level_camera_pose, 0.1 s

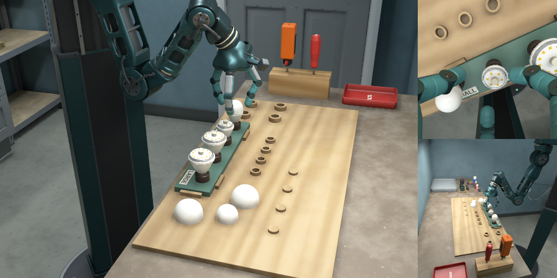R 47 501 1130, 0 100 0, -96 0 -28, 57, tips 0 -37 153, 32 18 152, -32 19 153. Base. Camera 642, -1 47 88, 100 3 0
R512625533500600500404500472057t500500500i500500500m500500500 B500500500

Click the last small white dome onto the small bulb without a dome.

R511626519500600500401500486057i500501500
